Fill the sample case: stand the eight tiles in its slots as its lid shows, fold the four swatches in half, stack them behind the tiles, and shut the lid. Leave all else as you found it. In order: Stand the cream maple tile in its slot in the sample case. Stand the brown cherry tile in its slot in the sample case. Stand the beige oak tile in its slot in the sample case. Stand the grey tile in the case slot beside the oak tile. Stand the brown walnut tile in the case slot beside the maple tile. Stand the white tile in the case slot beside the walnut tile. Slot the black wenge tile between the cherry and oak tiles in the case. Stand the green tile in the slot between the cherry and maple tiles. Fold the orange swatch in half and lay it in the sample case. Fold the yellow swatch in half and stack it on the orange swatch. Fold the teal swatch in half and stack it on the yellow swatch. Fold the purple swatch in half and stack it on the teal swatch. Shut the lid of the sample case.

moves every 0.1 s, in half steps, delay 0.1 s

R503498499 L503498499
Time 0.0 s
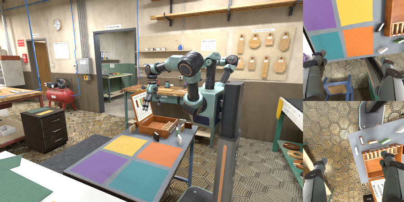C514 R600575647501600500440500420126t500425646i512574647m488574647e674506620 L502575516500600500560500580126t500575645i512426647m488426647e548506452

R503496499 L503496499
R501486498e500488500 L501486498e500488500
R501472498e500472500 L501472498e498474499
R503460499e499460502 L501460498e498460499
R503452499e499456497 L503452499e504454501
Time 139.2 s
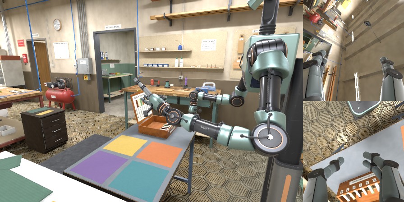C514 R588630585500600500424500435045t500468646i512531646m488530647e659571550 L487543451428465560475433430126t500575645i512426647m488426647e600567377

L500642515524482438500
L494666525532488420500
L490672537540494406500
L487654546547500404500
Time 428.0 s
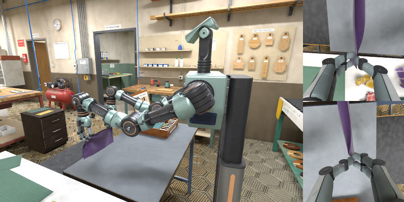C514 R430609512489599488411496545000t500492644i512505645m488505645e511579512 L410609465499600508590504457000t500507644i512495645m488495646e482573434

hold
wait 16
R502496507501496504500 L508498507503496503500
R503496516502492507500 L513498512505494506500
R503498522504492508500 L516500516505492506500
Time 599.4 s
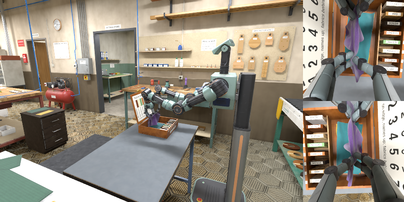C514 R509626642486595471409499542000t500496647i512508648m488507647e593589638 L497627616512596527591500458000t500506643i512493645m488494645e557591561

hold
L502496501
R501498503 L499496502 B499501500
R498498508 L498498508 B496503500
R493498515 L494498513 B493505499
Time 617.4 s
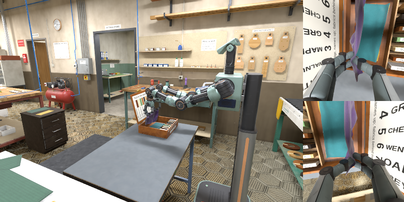C514 R510624654482598503411482541000t500493643i512506645m488506645e596583631 L493623619491597521589518458000t500505644i512494646m488494646e562581560

hold
hold
hold
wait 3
R497500503501500503500 L497502503501500503500
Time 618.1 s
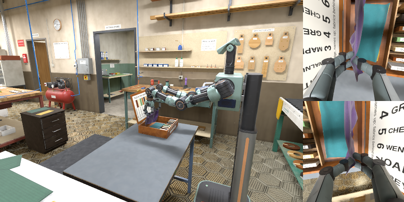C514 R510624654482598503411482541000t500493643i512506645m488506645e596583631 L493624618491597521589518458000t500505644i512494646m488494646e562581559

R489504507503500505500 L487504506503500505500
R484506510504500508500 L483504507504500508500
R484506510504500508500 L483504507504500508500
R485504508504500508500 L485506508504500508500
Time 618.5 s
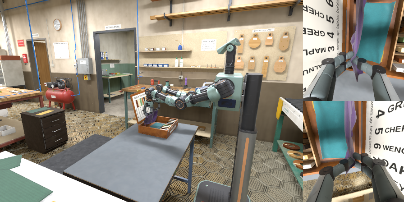C514 R507625656478597505411478541000t500493643i512506645m488506645e596583632 L490625620487596523588522458000t500505644i512494646m488494646e561580559

R487504508504500508500 L485506508504500508500
R492508506 L490508505
R497512503501500504500 L495510503503500505500
R498512499 L500512500
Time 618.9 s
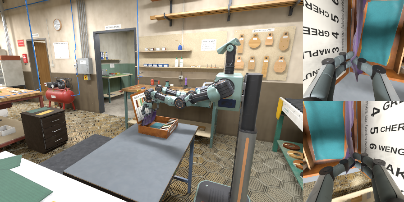C514 R504627658474596506412474541000t500493643i512506645m488506645e595582633 L486627622483595525587526459000t500505644i512494646m488494646e560579559

R501516498 L502514501
R500512500 L502514501
R502514501 L501514498
R504514499 L503514497
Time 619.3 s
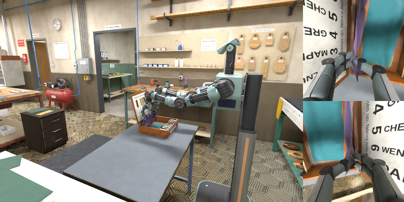C514 R503631658474596506413473541000t500493643i512506645m488506645e596582633 L486631622483595526587527459000t500505644i512494646m488494646e560579559

R508514496 L508512496
R510512495499500497500 L512512495499500497500
R514510494497500495500 L515512492497500495500
R517512493498500493500 L515510492497500495500
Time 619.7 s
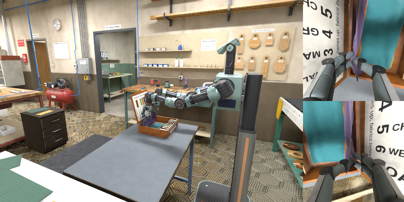C514 R505634657475597506412475541000t500493643i512506645m488506645e596583633 L487634622484596525588525459000t500505644i512494646m488494646e561580559

R517512493498500493500 L518512491498500493500
R518512491497500495500 L518512491498500493500
R518512491497500495500 L518512489495500494500
R519514492497500495500 L520514490495500494500
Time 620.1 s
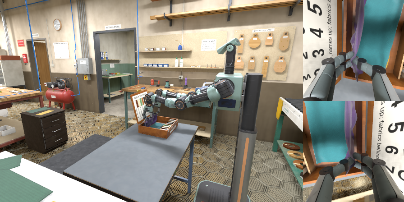C514 R508637656480598504411480541000t500493643i512506645m488506645e597585632 L490637620489597523589520458000t500505644i512494646m488494646e561581559

R519512492497500495500 L519512492497500495500
R520514490497500495500 L520514490497500495500
R520514490498500493500 L520514490497500495500
R520514490498500493500 L522514490498500493500
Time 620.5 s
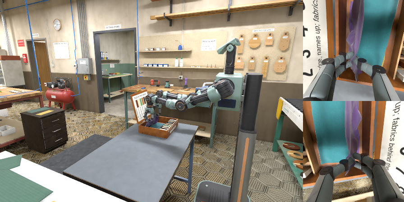C514 R511640654484599502410484542000t500493643i512506645m488506645e598587632 L494640619492598521589516458000t500505644i512494646m488494646e563584558

R520514490497500495500 L523514488498500493500
R520514490497500495500 L521514488497500495500
R522514490497500495500 L520514490497500495500
R521512492497500495500 L522514490497500495500
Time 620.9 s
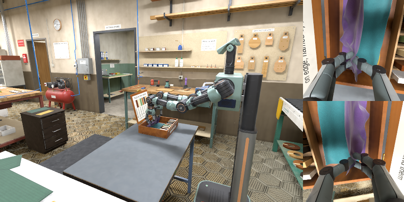C514 R515644652488599500410488542000t500493643i512506645m488506645e599590631 L498644617496598519590511458000t500505644i512494646m488494646e564587558

R521514492497500495500 L520512490497500495500
R519514492498500493500 L520512490497500495500
R518512491497500495500 L518512491497500495500
R518508491497500495500 L518510491497500495500
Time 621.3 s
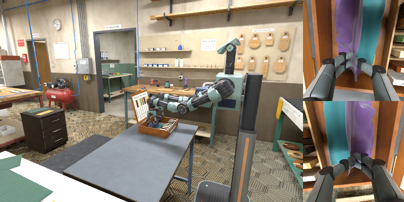C514 R519647651491600499410493542000t500493643i512506645m488506645e601592630 L501647615500599517590507458000t500505644i512494646m488494646e566589557

R518510491 L518510491
R517510493499500497500 L517508493499500497500
R517510493499500497500 L517508493499500497500
R517508493499500497500 L515508492499500497500
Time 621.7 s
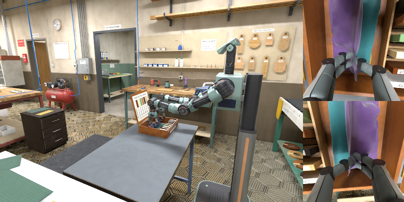C514 R522649649494600497409495542000t500493643i512506645m488506645e602594629 L504649614502599516590505458000t500505644i512494646m488494646e568592557

R515508492499500496500 L516510490499500496500
R515508492499500496500 L516508490499500496500
R515508492499500497500 L515508492499500497500
R518510491497500497500 L517510493497500497500
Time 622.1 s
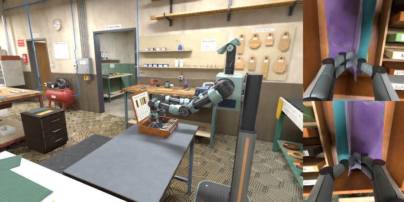C514 R524652648496600497409498542000t500493643i512506645m488506645e604596628 L507651612505599515591502458000t500505644i512494646m488494646e569594556

R517508493 L517508493
hold
L505500497
hold
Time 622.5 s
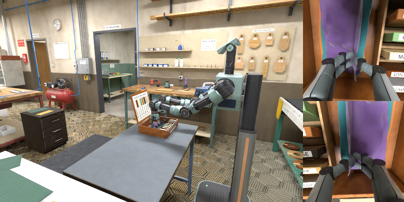C514 R526653647497600495409499542000t500493643i512506645m488506645e605598627 L509653611506599514591501458000t500505644i512494646m488494646e571595556

R503498499
L501496498
R495490503 L496490501502500501500
R488482505501500503500 L488482505503500503500
R484476510503500505500 L485478508
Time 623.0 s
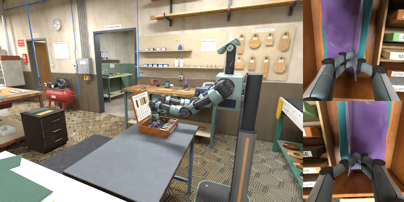C514 R525651648497600496409499542000t500493643i512506645m488506645e604596628 L508651612505599515591502458000t500505644i512494646m488494646e570594556

R485478508503500505500 L483476507503500503500
R485478508503500505500 L485478508503500505500
R485478508503500505500 L485476508505500506500
R487478508503500505500 L486478506
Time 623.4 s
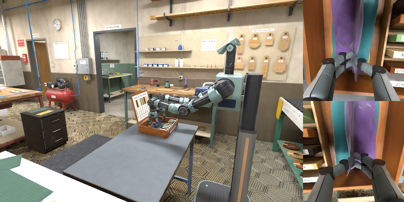C514 R521647650493600498409495542000t500493643i512506645m488506645e602594629 L504647614502598517590505458000t500505644i512494646m488494646e567591557

R485476508503500505500 L484476505503500505500
R483476507503500505500 L485476508503500505500
R485476508503500505500 L487476508505500506500
R485474508502500507500 L486474506504500508500
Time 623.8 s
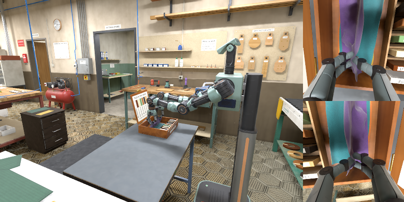C514 R517643652490599499410491542000t500493643i512506645m488506645e600591630 L500643616499598519590509458000t500505644i512494646m488494646e565588557

R485474508504500508500 L486474506504500508500
R486474506504500508500 L485474508504500508500
R486474506504500508500 L486474506502500507500
R485474508504500508500 L484474505502500507500
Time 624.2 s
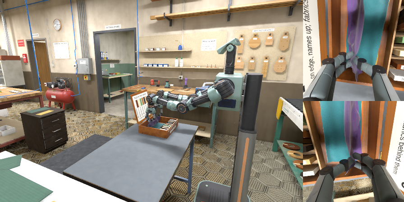C514 R514638653485599502410486542000t500493643i512506645m488506645e599589631 L496638618494597522590514458000t500505644i512494646m488494646e564587558

R485474508502500507500 L485474508505500506500
R487476506503500505500 L486476506505500506500
R488476505503500505500 L488476505502500507500
R491476503503500505500 L490476505502500507500
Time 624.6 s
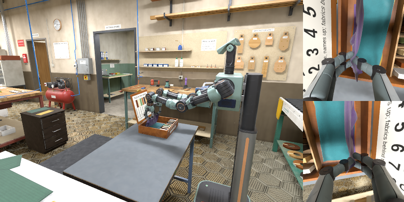C514 R510634655481598503411481542000t500493643i512506645m488506645e598587631 L493634619490597524589519458000t500505644i512494646m488494646e563584558

R492476504503500505500 L492476504503500505500
R492478504503500505500 L493478502
R492480504 L493480502501500503500
R492480504501500504500 L492480504503500505500
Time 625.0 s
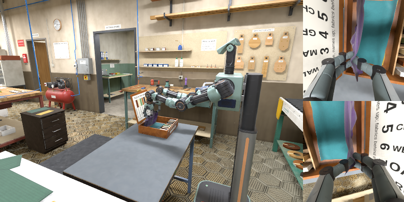C514 R508630656478597505412478541000t500493643i512506645m488506645e597585632 L491629620488596525588522459000t500505644i512494646m488494646e562582559

R494480505503500505500 L493480502
R495480503 L495478503501500504500
R495480503501500503500 L495480503501500504500
R496486501501500503500 L497488501
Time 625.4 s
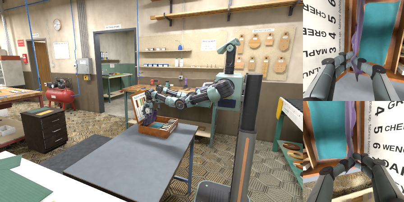C514 R506626657476597506412475541000t500493643i512506645m488506645e596583632 L489626621485595526588525459000t500505644i512494646m488494646e561581559

R500494500 L501494498
hold
hold
hold
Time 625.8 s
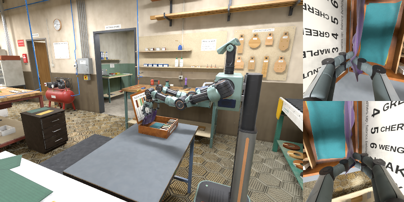C514 R505625657475597506412475541000t500493643i512506645m488506645e596583632 L488625621485595526588525459000t500505644i512494646m488494646e561580559

hold
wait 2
R504502499 L505502497
R505506497 L505506497
R505508497 L505508497
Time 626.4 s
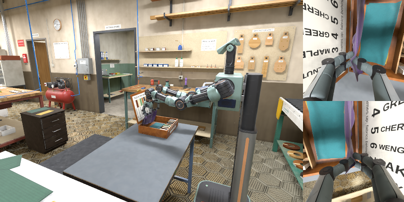C514 R506626657475597506412475541000t500493643i512506645m488506645e596584632 L488626621485595526588525459000t500505644i512494646m488494646e562581559

R505508497 L505508497
R505510497 L505510497
R505510497 L505510497
R505508497 L505508497
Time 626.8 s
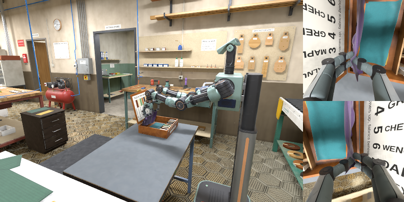C514 R506628657475597506412475541000t500493643i512506645m488506645e597585632 L489628621485595526588525459000t500505644i512494646m488494646e562582559

R505508497 L505508497
R505508497 L505508497
R505508497 L506508495
R505508497 L506508495
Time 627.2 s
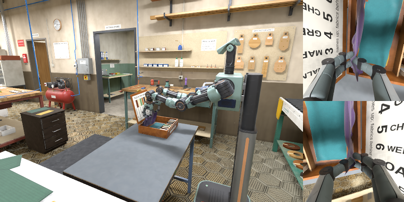C514 R506630657475597506412475541000t500493643i512506645m488506645e597586631 L489630621485595526588525459000t500505644i512494646m488494646e563583559

R505508497 L506508495501500498500
R507508498499500497500 L505508497
R505508497 L505508497
R504508499 L505508497498500499500
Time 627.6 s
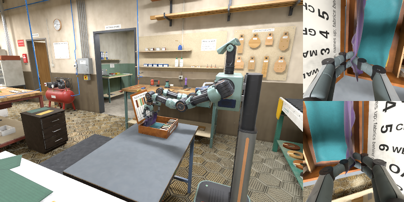C514 R507633656476597506412476541000t500493643i512506645m488506645e597586631 L490632621485595526588525459000t500505644i512494646m488494646e563584558

R505508497 L505508497
R507508498 L505506497
R505508497498500499500 L508510496501500498500
R505508497499500497500 L505508497
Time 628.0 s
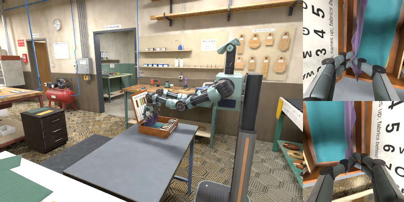C514 R508635656476597506412476541000t500493643i512506645m488506645e598587631 L490635620486596525588524459000t500505644i512494646m488494646e563584558

R504506499 L503508497
R505504497
hold
hold
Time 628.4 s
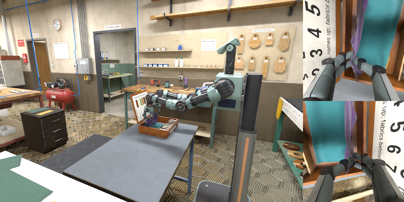C514 R508637656478597505412477541000t500493643i512506645m488506645e598587631 L490637620487596526588523459000t500505644i512494646m488494646e563584558

hold
hold
hold
hold
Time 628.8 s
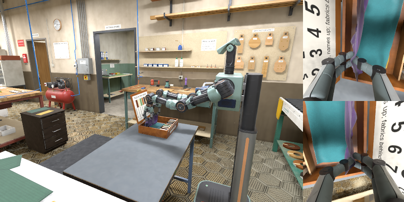C514 R508637656478597505412477541000t500493643i512506645m488506645e598587631 L490636620487596526588523459000t500505644i512494646m488494646e563585558

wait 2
R507502498 L508502496499500497500
R509508497499500497500 L512506495
R513510494 L513510494497500497500
R513508494499500496500 L513510494497500497500
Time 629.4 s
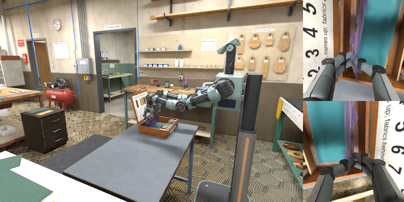C514 R509638656479598504411479541000t500493643i512506645m488506645e598588631 L492638620488596524588521459000t500505644i512494646m488494646e563585558

R513510494497500495500 L513510494499500496500
R513510494 L513510494499500496500
R512510495499500497500 L511510493
R513510494499500496500 L513510494499500497500
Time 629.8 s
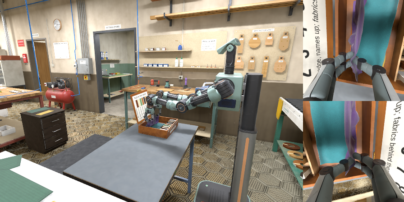C514 R511641654481598503411482542000t500493643i512506645m488506645e599589631 L494641619491597523589518458000t500505644i512494646m488494646e564586558

R513510494497500495500 L514510494499500496500
R513508494 L513508494497500495500
R514508496499500497500 L513508494
R514508496499500496500 L513508494497500497500
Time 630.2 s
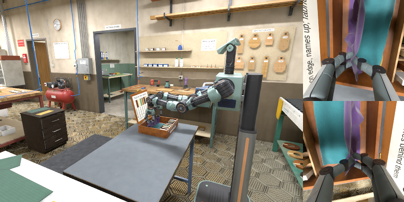C514 R513643653484599502411485542000t500493643i512506645m488506645e600590631 L496643618493597522589516458000t500505644i512494646m488494646e564587557

R513510494497500495500 L515508492497500495500
R513510494497500495500 L513508492
R514508494 L513508494499500496500
R514508494499500497500 L513510494497500495500
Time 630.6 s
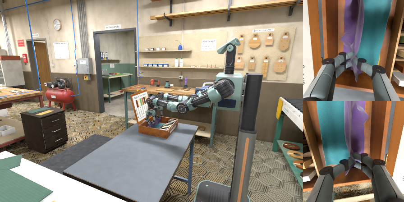C514 R515645653487599501410488542000t500493643i512506645m488506645e600591631 L498645617496598521590512458000t500505644i512494646m488494646e565588557

R513508494497500495500 L513508494
R513508494497500495500 L513508492499500497500
R513508494499500496500 L514508494499500496500
R514508494499500497500 L513506494497500495500
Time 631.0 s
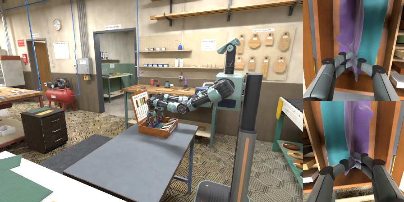C514 R518648651490600499410492542000t500493643i512506645m488506645e600592630 L500647616499598520590509458000t500505644i512494646m488494646e565589557

R513506494497500497500 L513506494497500495500
R514506496497500495500 L513506494
R513506494 L513506494499500497500
R513506494499500497500 L514506494499500496500
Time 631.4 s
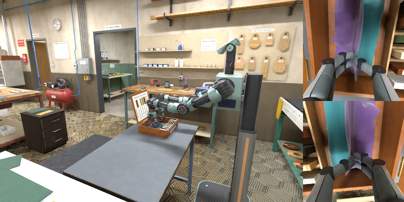C514 R520649650493600498410495542000t500493643i512506645m488506645e601592630 L502649615502598518590506458000t500505644i512494646m488494646e566590557

R513506494499500497500 L514506494497500495500
R514506496499500496500 L513506492
R513506494499500496500 L513506494499500497500
R513506494497500495500 L513506494499500496500
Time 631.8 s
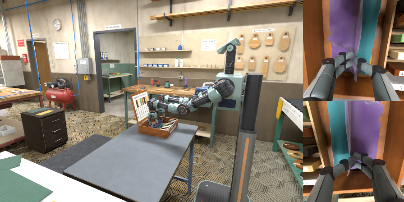C514 R522651649495600497410497542000t500493643i512506645m488506645e602593630 L505651614505598517591503458000t500505644i512494646m488494646e567591556

R513504494 L513506494
R512504495499500497500 L513504494499500497500
hold
hold
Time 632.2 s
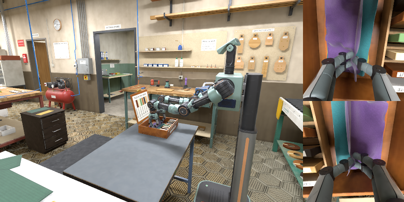C514 R524652649498600496409500543000t500493643i512506645m488506645e602594629 L506652613507598516591501458000t500505644i512494646m488494646e567592556

R504498499
hold
hold
R505500497499500504500 L505500497503500503500
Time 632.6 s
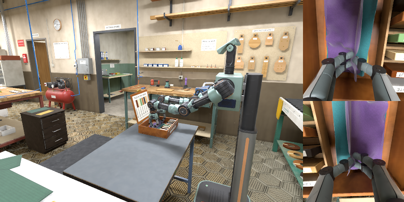C514 R524653649498600496409500542000t500493643i512506645m488506645e602594629 L506652613507598516591501458000t500505644i512494646m488494646e567592556

R507502498499500508500 L508504496507500504500
R509504497501500511500 L511506493508500507500
R510502495501500511500 L511502493508500507500
R510504495499498510500 L510502495507502504500
